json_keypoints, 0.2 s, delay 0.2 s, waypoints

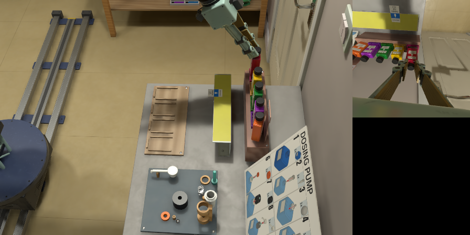R 1187 39 223, 53 -4 -85, 8 100 1, 24. Camera 1080 -990 1204, -10 60 -80, 99 8 -6
{"arm": {"points": [1123.4, 43.9, 324.8, 1184.8, 17.1, 222.8, 1188.5, 61.4, 223.1]}}

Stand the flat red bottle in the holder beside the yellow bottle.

{"arm": {"points": [1124.5, 44.1, 322.5, 1188.1, 19.3, 221.8, 1191.0, 59.3, 221.7]}}
